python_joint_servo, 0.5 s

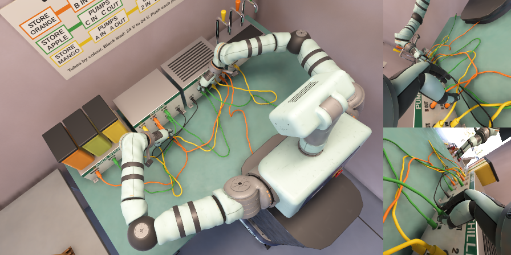R joints 83 43 -65 91 110 -65 -11, 535 0 116, 15 1 -99, 5 100 1, 9, tips 14 27 104, 19 48 106, 4 49 104. L joints 67 93 -59 108 150 -71 -52, 449 295 148, 12 -1 -99, 1 100 -1, 39, tips 13 -14 105, 17 -65 105, 3 -65 105. Torso joints 210. Base. Camera 45 357 1104, 36 -17 -92, -64 -76 -10
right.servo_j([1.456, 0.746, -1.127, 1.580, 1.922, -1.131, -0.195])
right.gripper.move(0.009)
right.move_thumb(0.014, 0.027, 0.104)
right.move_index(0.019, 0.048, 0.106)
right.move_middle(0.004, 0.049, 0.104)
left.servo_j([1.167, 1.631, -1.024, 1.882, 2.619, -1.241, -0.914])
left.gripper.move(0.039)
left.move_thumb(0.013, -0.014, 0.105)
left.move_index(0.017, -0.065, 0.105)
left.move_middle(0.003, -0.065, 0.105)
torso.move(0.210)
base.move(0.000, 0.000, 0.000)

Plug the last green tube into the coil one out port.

right.servo_j([1.460, 0.717, -1.116, 1.497, 1.954, -1.150, -0.252])
right.gripper.move(0.000)
right.move_thumb(0.020, 0.067, 0.080)
right.move_index(0.016, 0.019, 0.088)
right.move_middle(0.004, 0.036, 0.097)
left.servo_j([1.168, 1.626, -1.026, 1.876, 2.618, -1.244, -0.912])
left.move_thumb(0.014, -0.014, 0.105)
left.move_index(0.017, -0.065, 0.106)
